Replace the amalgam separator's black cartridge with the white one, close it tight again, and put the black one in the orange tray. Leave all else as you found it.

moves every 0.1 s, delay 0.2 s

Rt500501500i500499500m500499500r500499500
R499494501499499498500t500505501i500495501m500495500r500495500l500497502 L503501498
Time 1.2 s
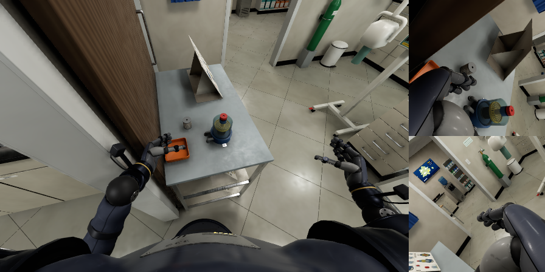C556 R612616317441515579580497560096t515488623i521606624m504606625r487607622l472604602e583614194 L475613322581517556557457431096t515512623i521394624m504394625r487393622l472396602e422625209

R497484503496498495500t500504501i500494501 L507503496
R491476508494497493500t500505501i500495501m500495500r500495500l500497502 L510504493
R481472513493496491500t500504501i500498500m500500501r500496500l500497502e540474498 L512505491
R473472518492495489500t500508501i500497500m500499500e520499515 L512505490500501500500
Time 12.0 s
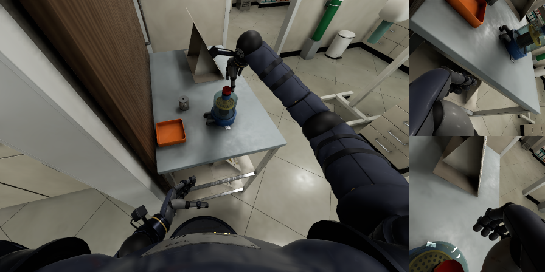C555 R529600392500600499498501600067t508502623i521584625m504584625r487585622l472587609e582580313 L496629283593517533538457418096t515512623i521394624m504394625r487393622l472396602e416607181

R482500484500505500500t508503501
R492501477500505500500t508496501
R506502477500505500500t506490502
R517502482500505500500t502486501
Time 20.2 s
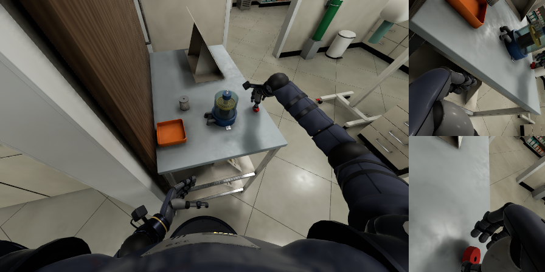C556 R564628390499600501507499600040t515519624i521574626m504574626r487568622l472571609e602592295 L497629283593517533537457418096t515512623i521394624m504394625r487393622l472396602e417607180

R472457491501508507500m500513499r500517500
R467461489501508507500i500505500r500510499l500506498e489492513
R464464489501508508500l500504498
R461469487501508508500
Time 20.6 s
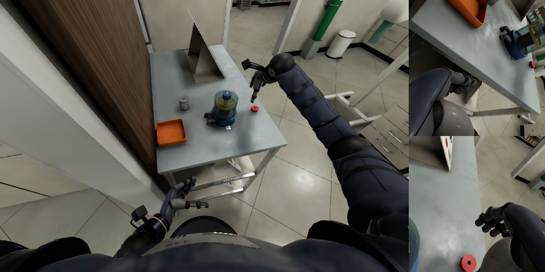C556 R555609387489599504518498598085t515496625i521597625m504596626r487595622l472595607e600589299 L497629283593517533537457418096t515512623i521394624m504394625r487393622l472396602e417607180

R459474486501507508500
R459483487501507507500
R462493488501506506500
R473504491501505504500l499502499
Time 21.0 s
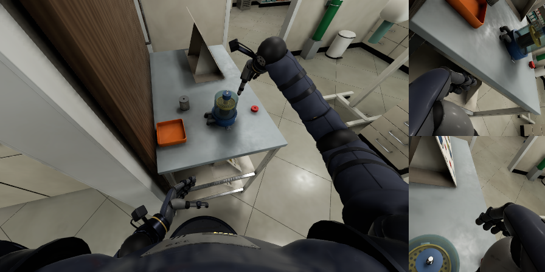C556 R538595382478597508530499595088t515495624i521598625m504598625r487598622l473597606e592587305 L497629283593517533537457418096t515512623i521394624m504394625r487393622l472396602e417607180

R486511495500503503500
R495510498
hold
hold
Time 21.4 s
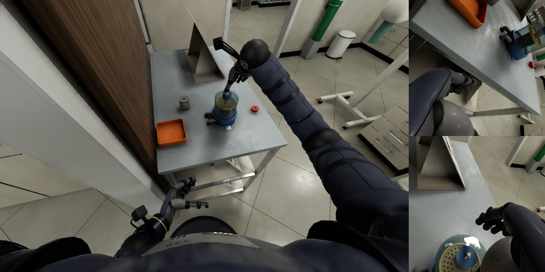C556 R527594379473596511537499593088t515495625i521598625m504598625r487598622l473597606e585591306 L497629283593517533537457418096t515512623i521394624m504394625r487393622l472396602e417607180

hold
R500505500t500508500i500492500m500491500r500492500l500492503
R501511500t500512500i500488500m500487500r500488500l500488503
R501517500t500511500i500489500m500487501r500488500l500487502
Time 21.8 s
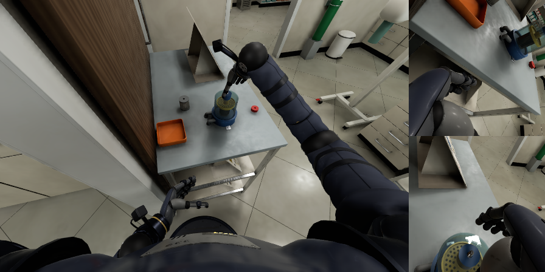C556 R526596378472595511537500593088t515495625i521598625m504598625r487598622l473596606e585591306 L497629283593517533537457418096t515512623i521394624m504394625r487393622l472396602e417607180

R500519500t500510500i500489500m500488501r500488500l500491500
R500516500t500510500i500488500m500488500r500488500
R500511500t500510500i500488500m500488500r500488500l499493499
R500506500t500510500i500488500m500487500r500488500l500491499
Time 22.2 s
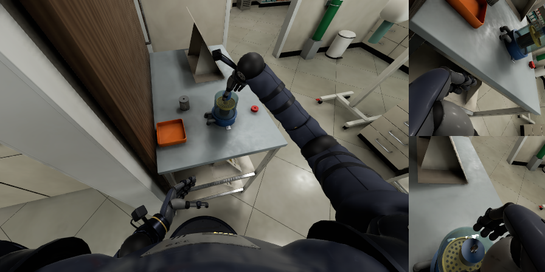C556 R526603378472595511537500593058t515509625i521583626m504581626r487582622l473580610e585594303 L497629283593517533537457418096t515512623i521394624m504394625r487393622l472396602e417607180

Rt500510500i500487500m500488500r500488500l500490500
Rt500511500i500494500m500494500r500495500l500495500
Rt500507500i500494500m501500499r500495500l500495500
Rt500506498i500497498m501497498r500495500l500494500
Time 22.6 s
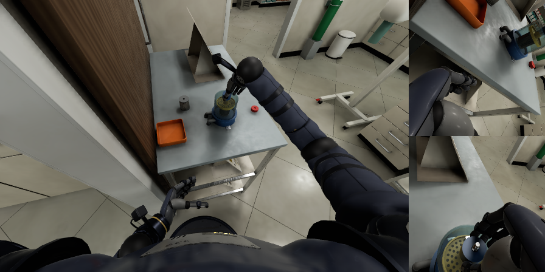C556 R526605379472595511537500593033t515520625i521569626m503568626r488569622l473571609e586595302 L497629283593517533537457418096t515512623i521394624m504394625r487393622l472396602e417607180

R499500500t501512497i500493498m501494498
R499494500t501517495i499490497m500492498
R499486500r500500501
R500473500t502517496i499489497m500492498r500497500l500498500e500486509
